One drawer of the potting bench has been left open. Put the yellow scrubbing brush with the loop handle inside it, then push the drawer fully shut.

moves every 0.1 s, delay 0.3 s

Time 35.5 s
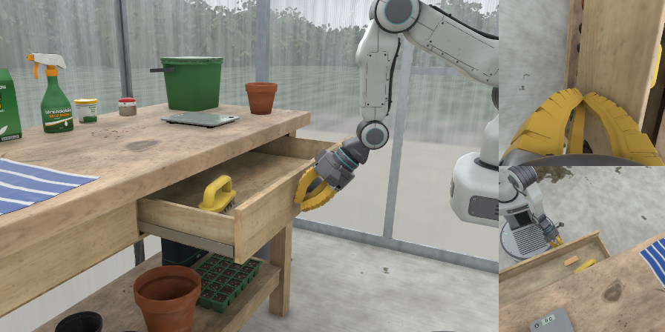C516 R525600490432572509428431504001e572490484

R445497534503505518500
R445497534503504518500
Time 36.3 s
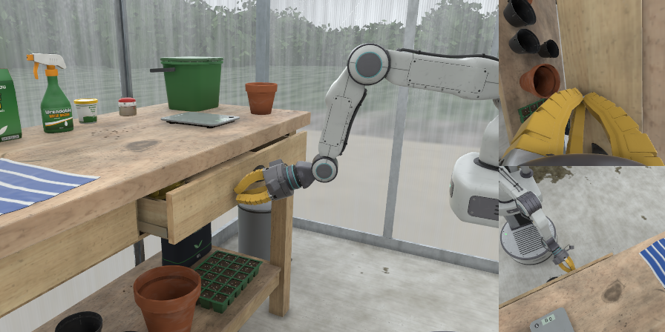C516 R487601510409535521464407502000e565518493

R475495519499502502500
R479495516
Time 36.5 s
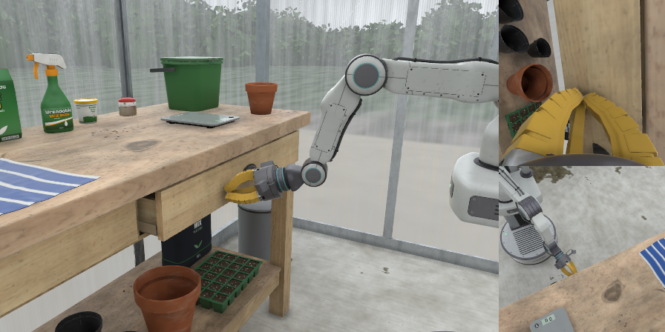C516 R480601514408531523468405502000e565523494

R481495515
R481495515
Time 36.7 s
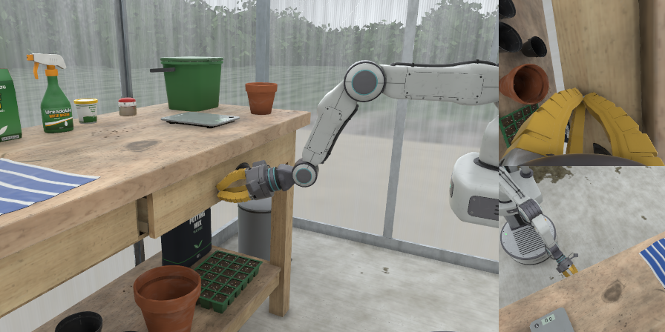C516 R476601516408531523469405502000e565525494

R482495515499501501500
hold
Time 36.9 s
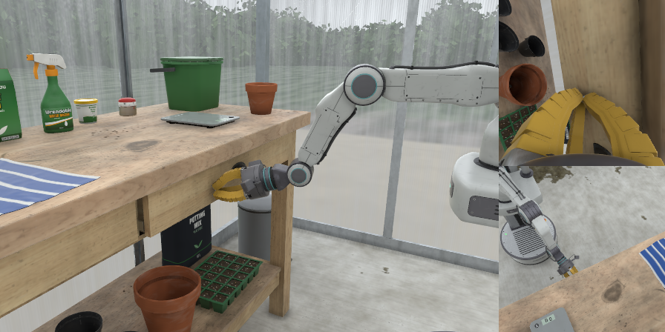C516 R474601518408531524469405502000e565527495

R491494510499501501500
hold
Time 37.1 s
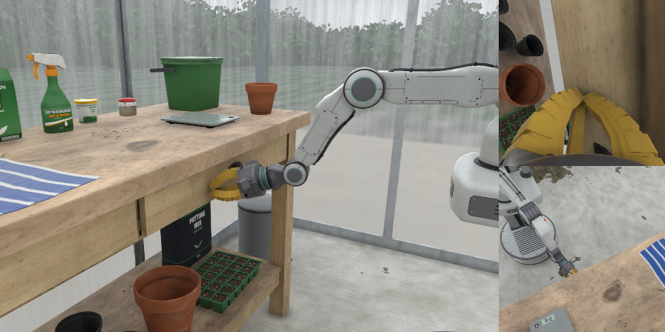C516 R472601519408530524469405502000e565528495

hold
R505493502499500500500
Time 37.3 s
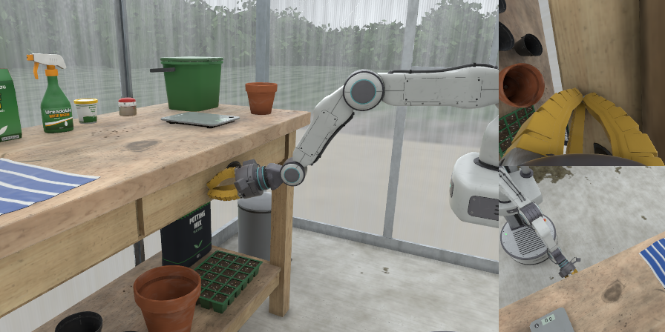C516 R471601519408530524469405502000e565529495

R518492495499500498540
R534495482498499496540
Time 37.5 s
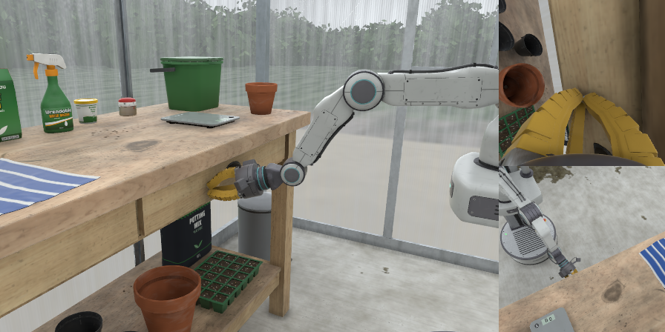C516 R471602519408530524469405502000e565530495

R543494475498498496540
R546493473499497496540
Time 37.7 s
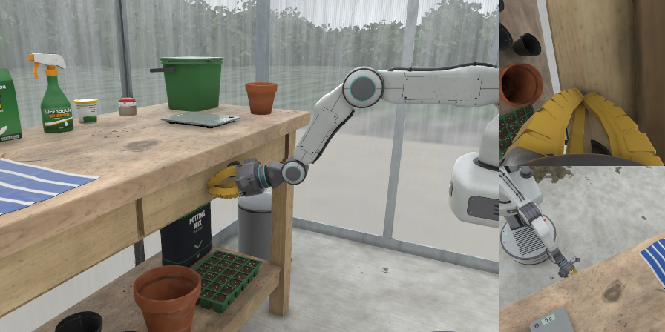C516 R474600519408531524469405502001e565525495

R544494474499497496540
R536496479499498496540
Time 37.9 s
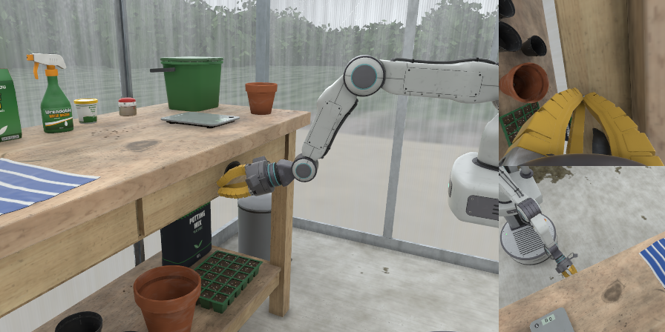C516 R483599514409534522466406503007e565517494

R526497486499498497540
R514499493500499499540
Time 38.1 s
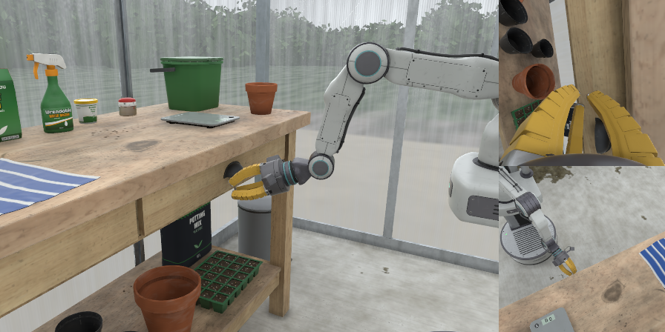C516 R490598509409536521464407503020e566514493

R505499498500500500538
hold
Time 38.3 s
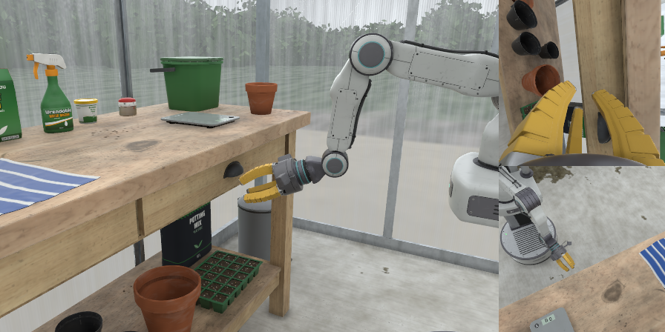C516 R498597505410539519461408503041e567508491

R500499500
hold
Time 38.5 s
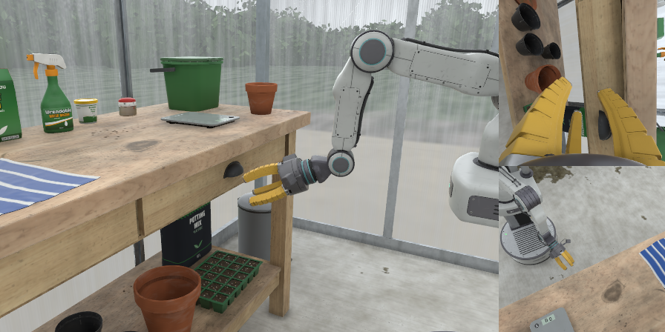C516 R500597504410539519461408503058e567508491

R500499500500500500500
hold
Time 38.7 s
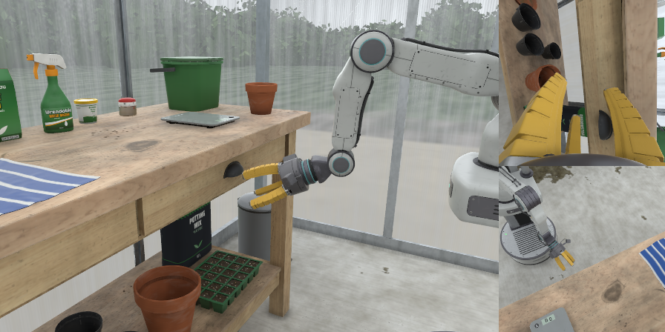C516 R500597504410539519461408503075e567507490

hold
hold
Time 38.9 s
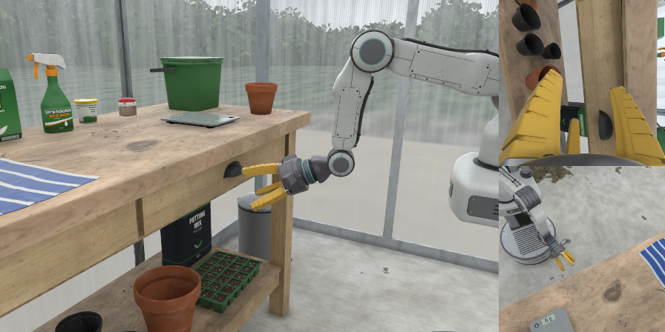C516 R499597504410539519461408503080e567507490

hold
hold
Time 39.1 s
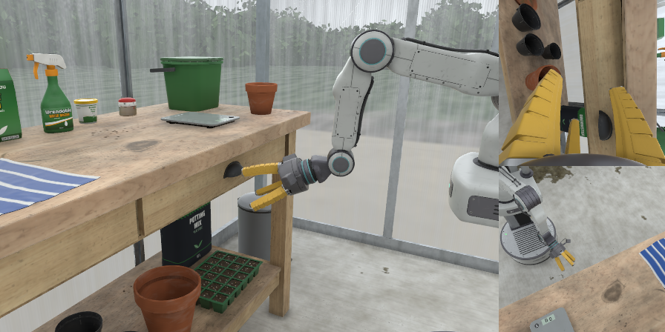C516 R499596504410539519461408503080e567507490

hold
hold
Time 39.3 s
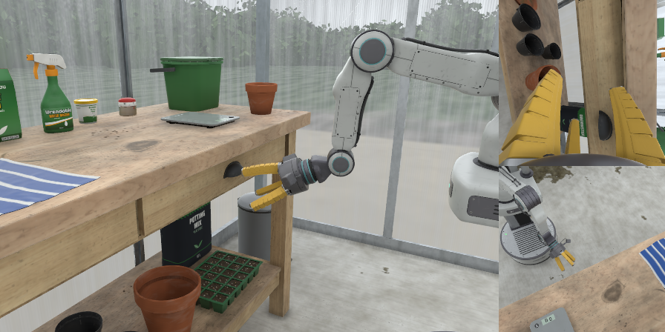C516 R499596504410539519461408503080e567507490

hold
hold
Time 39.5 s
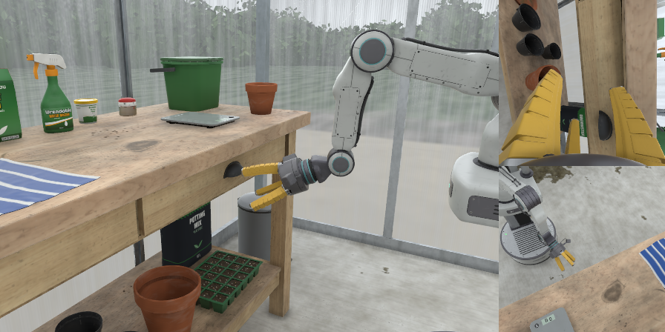C516 R499596504410539519461408503080e567507490

hold
hold
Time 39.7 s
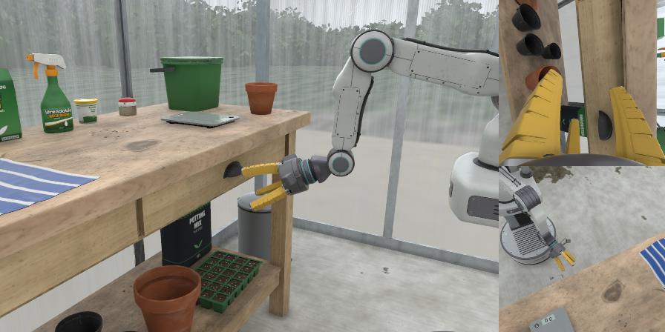C516 R499596504410539519461408503080e567507490

done
